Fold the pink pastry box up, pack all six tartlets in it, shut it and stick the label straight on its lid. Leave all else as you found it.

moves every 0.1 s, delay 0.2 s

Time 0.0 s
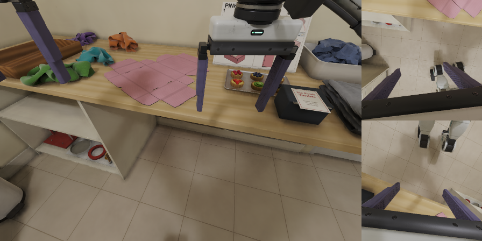C543 R529555319500600500400500500128e592520294 L424538321500600500600500499128e391486256

hold
R500498500 L500498500
R500494500e500494500 L500494500e500494500
R500487500e500487500 L500487500e500486500
R500481500e500481500 L500481500e500481500
R500477500e499478500 L500477500e501479500
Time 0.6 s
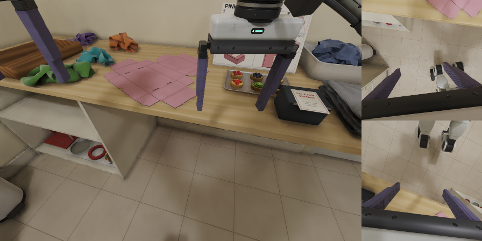C543 R529555319500600500400500500128e592520294 L424538321500600500600500499128e391486255

R500476500e499478500 L500476500e501479500
R500477500e499478500 L500476500e501479500
R500479500e500479500 L500479500e501479500
R500481500e500481500 L500481500e500480500
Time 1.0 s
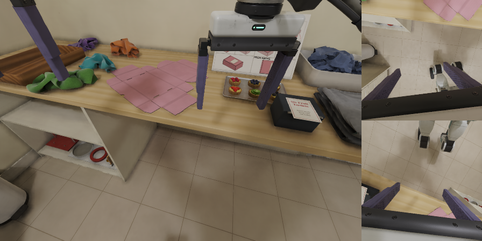C543 R529553319500600500400500500128e591519294 L424536321500600500600500499128e391485256

R500481500e500481500 L500481500e500481500
R500482500e500481500 L500482500e499481500
R500480500e500480500 L500480500e500480500
R500481500e500480500 L500481500e500480500
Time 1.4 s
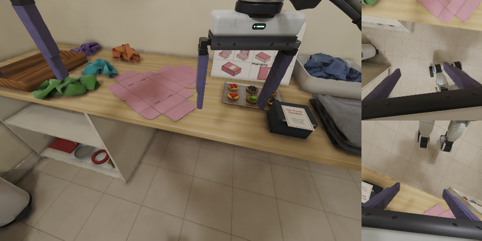C543 R529553319500600500400500500128e591520294 L424537321500600500600500499128e391485256

R500480500e500480500 L500480500e500480500
R500480500e500480500 L500480500e500480500
R500480500e500480500 L500480500e500480500
R500480500e500480500 L500480500e500480500
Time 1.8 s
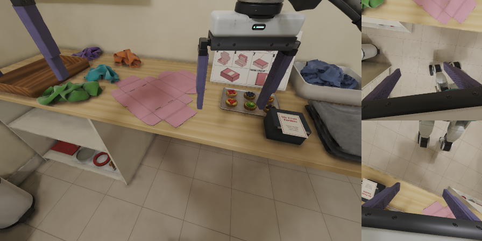C543 R529553319500600500400500500128e591520294 L424537321500600500600500499128e391485256

R500481500e500480500 L500481500e499480500
R500485500e502482500 L500485500e498481500
R500491500e502488500 L500491500e498487500
hold
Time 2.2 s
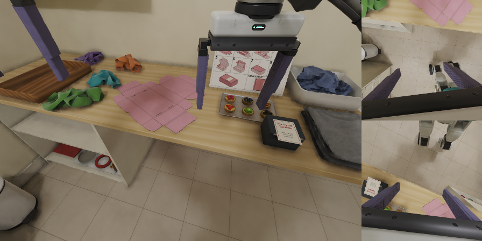C543 R529554319500600500400500500128e592520294 L424538321500600500600500499128e391486256

hold
hold
hold
hold
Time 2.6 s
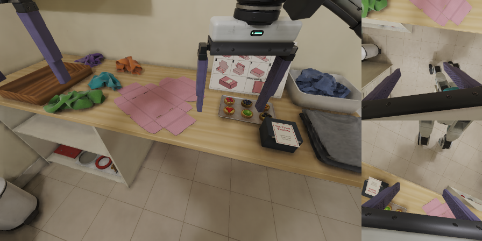C543 R529555319500600500400500500128e592520294 L424539321500600500600500499128e391486256

B500500502
B500500509
B500500521
L499500499 B500500535
B500500547
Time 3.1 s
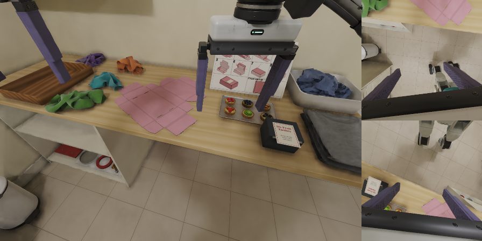C543 R529555319500600500400500500128e591520295 L424538321500600500600500499128e390486254

R498500500 B500500557
B500500565
L499500499 B500500570
B500500573
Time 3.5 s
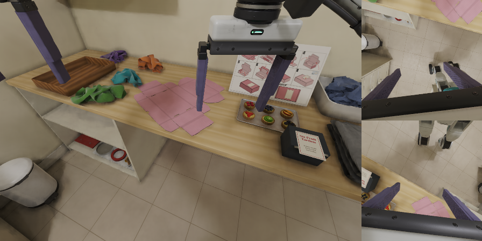C543 R529555319500600500400500500128e589520297 L424538321500600500600500499128e390486252

B500500573
B500500571
B500500565
B500500558
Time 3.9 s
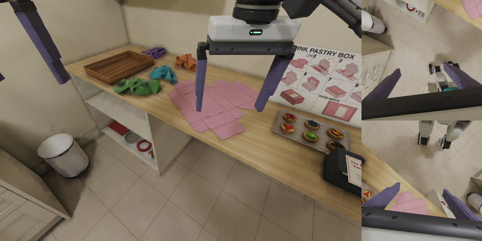C543 R529555319500600500400500500128e592520294 L424538321500600500600500499128e390486255

B500500549
L501499501 B500500537
R501500500 B500500524
B500500511
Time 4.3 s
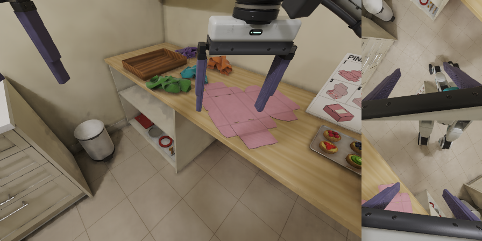C543 R529555319500600500400500500128e592520294 L424538321500600500600500499128e391486255

R502500500 L502500500 B505500502
B514500499
B526500500
B538500501
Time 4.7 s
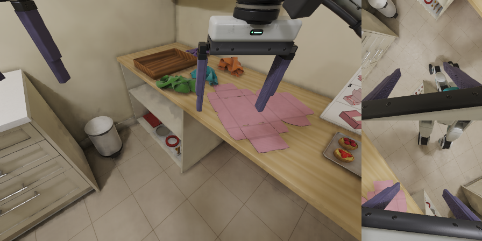C543 R529555319500600500400500500128e592520296 L424538321500600500600500499128e391486257

B547500501
L500501502 B555500500
B560500500
B563500501
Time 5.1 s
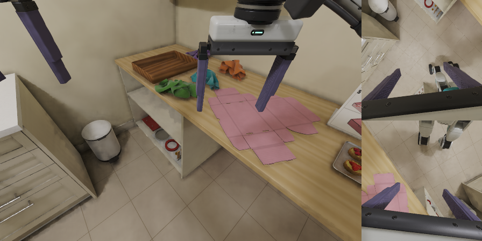C543 R529555319500600500400500500128e592520298 L424538321500600500600500499128e391486259

B564500501
B563500500
B559500500
B553500500
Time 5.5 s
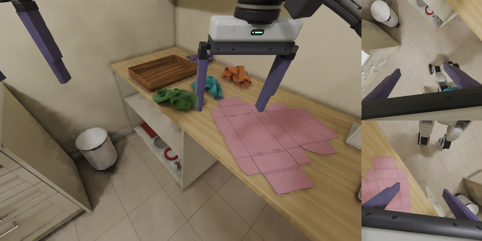C543 R529555319500600500400500500128e592520297 L424538321500600500600500499128e391486259

B546500500
B536500500
B525500501
B514500501
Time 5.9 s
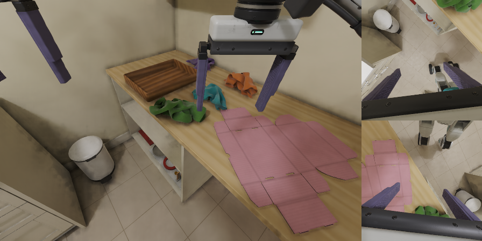C543 R529555319500600500400500500128e592520294 L424538321500600500600500499128e391486255

B504500498
B500500491
B499500481
B500500470
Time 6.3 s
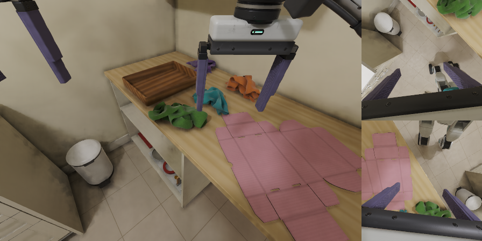C543 R529555319500600500400500500128e592520294 L424538321500600500600500499128e391486255

R501500501 B501500459
L501500501 B501500450
R501500500 B500500443
B500500436
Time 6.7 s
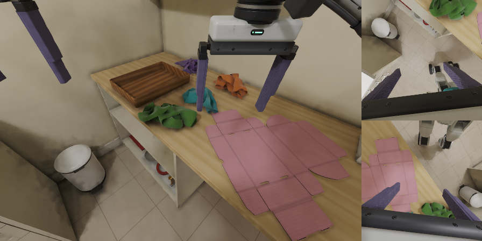C543 R529555319500600500400500500128e594520292 L424538321500600500600500499128e392486258

R501500499 B500500430
L501500500 B500500426
B500500423
B500500422
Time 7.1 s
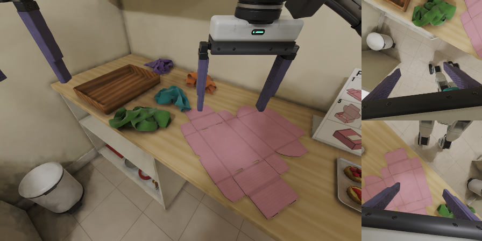C543 R529555319500600500400500500128e595520291 L424538322500600500600500499128e393486259

B500500422
B500500424
B500500427
B500500432
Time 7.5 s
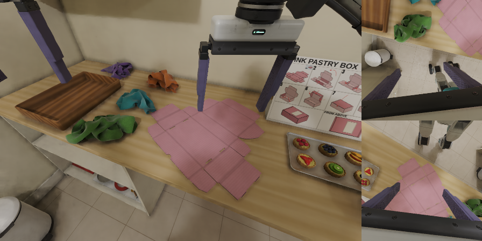C543 R529555319500600500400500500128e595520291 L425538321500600500600500499128e393486259

B500500438
B500500446
L499500500 B500500454
R499500500 B500500463
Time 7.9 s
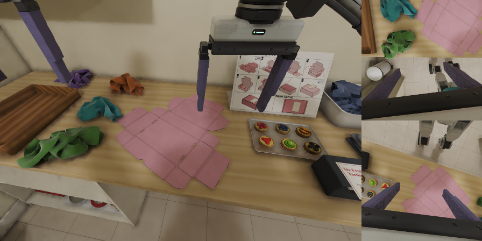C543 R529555319500600500400500500128e594520292 L425538321500600500600500499128e392486258

B500500473
B500500484
R499500500 L498500499
hold
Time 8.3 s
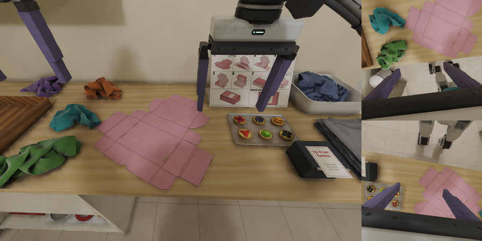C543 R529555319500600500400500500128e592520294 L424538322500600500600500499128e391486256

hold
hold
L501500500
hold
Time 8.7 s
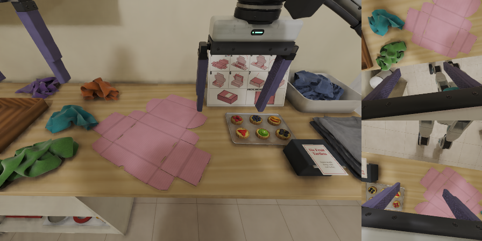C543 R529555319500600500400500500128e592520294 L424538321500600500600500499128e391486256

hold
hold
L499500501
L497500502501498500500
L493500503502497500500
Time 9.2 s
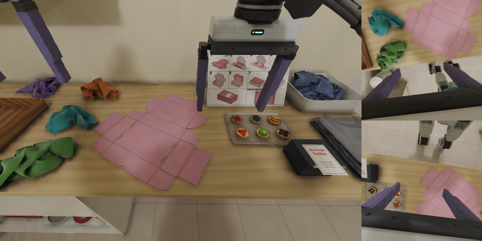C543 R529555319500600500400500500128e592520294 L424538321500600500600500499128e391486256

L490500504504496499500
L487501506505494499500e493501490
L483501508506493499500e494500489
L480501509506492498500e492503488
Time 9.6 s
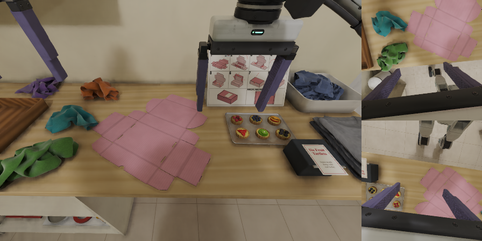C543 R529555319500600500400500500128e592520294 L420539323501600505600499506128e389487253

L477501510507490498500e490505487
L474501511509489498500e488506484
L471502511510488497500e487507482
L468504512510488497500e487509482
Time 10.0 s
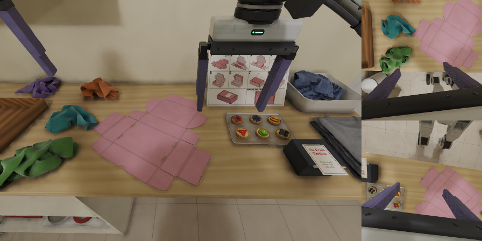C543 R529555319500600500400500500128e592520294 L410539328502599517598494520128e384489247

L466505512511487496500e486511481
L465506512511486496500e485513480
L464507512512486495500e485516481
L465510512512487494500e485519481
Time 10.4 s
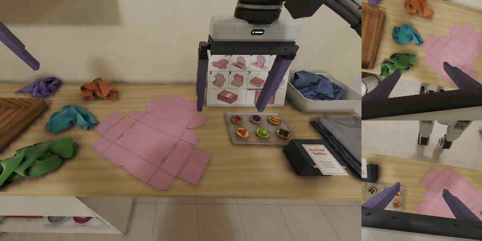C543 R529555319500600500400500500128e592520294 L395541333504594533591484537128e378493239

L466513513512487494500e485522481
L468515514513487493500e485524482
L471517514513488492500e485527484
L476520516513489491500e487528487
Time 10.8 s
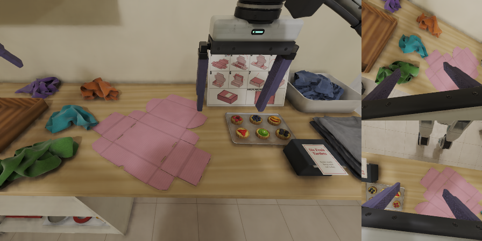C543 R529555319500600500400500500128e592520294 L380546339505586551580466550128e371503231

L483522519513490490500e488532490
L491523521514492490500e489534493
L499523523514493489500e490536496
L510522526514495488500e492537502
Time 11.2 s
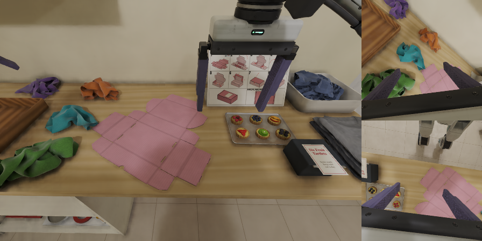C543 R529555319500600500400500500128e592520294 L372556347508573568565444551128e366517226

L522520530514498488500e494537507
L533516532514500488500e497535512
L545510533515502487500e499533516
L558506533516505486500e501534523
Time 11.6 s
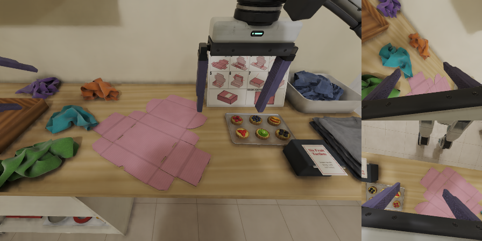C543 R529555319500600500400500500128e592521294 L381564360517554582551423539128e363534229

L566496537518507489500e506535532
L560488540521508498500e510534537
L543484539525508510500e512528535
L531481533528507518500e512520530
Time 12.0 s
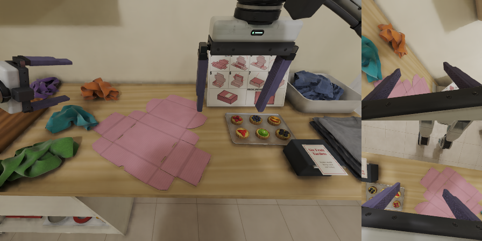C543 R529555319500600500400500500128e592520294 L407564376532527591542410512128e366549242

L532480526530507522500e513517528
L539480518532508526500e513514525
L542479510534509534500e513509524
L538477503538508544500
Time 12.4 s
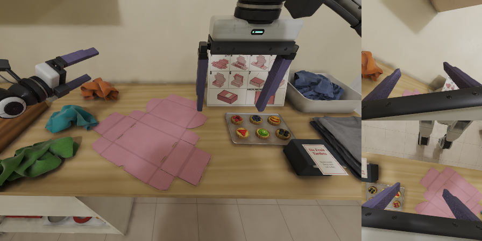C543 R529555319500600500400500500128e592520294 L422556387539500592563427474128e370555252

L535480496542506551500
L534486491544505553500
L535494487544506553500e506492515
L536504483544508551500e505488514
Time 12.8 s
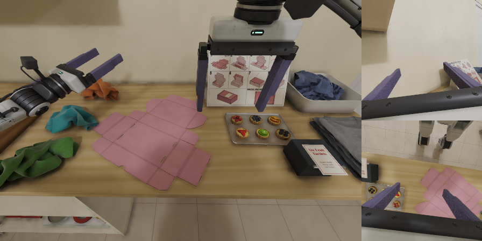C543 R529555319500600500400500500128e592520294 L440546387560480578580522444128e376558263

L535514480543510549500e506490514
L533523479542512548500e506490512
L527529478542514546500e506489512
L521532479540516543500e506488511
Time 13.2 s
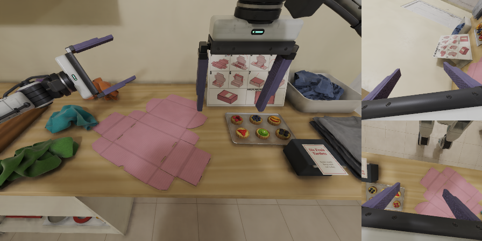C543 R529555319500600500400500500128e592520294 L456552378583490555525594478128e378553269

L513532481538517540500e506487511
L506532483537518537500e505487509
L499533485535520535500e506488510
L493533487532522534500e507486511
